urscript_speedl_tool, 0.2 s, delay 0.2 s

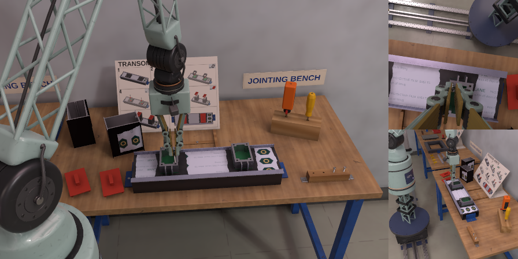R -90 825 968, 0 100 0, -100 0 -6, 7. Base. Camera 993, -2 61 79, 100 3 0

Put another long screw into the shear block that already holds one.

speedl(in_tool([-0.001, 0.000, 0.024, 0.00, 0.00, 0.00]), a=5)
rq_move(255)
set_base([0.000, 0.000, 0.00])
